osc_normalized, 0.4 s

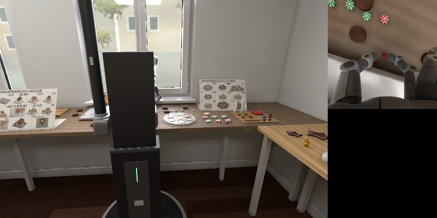R 716 -116 56, -28 -8 -96, -27 96 0, 28, tips 0 -27 176, 30 122 159, 0 24 178, -30 125 157. Base. Camera -809 -78 505, 94 -8 -32, -9 -100 -1

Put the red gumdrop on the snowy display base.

[0.019, 0.026, -0.027, 0.000, 0.000, 0.000, 0.64, 0.000, 0.000, 0.000, 0.000, 0.000, 0.000, 0.000, 0.000, 0.000, 0.000, 0.000, 0.000, 0.000, 0.000, 0.000]
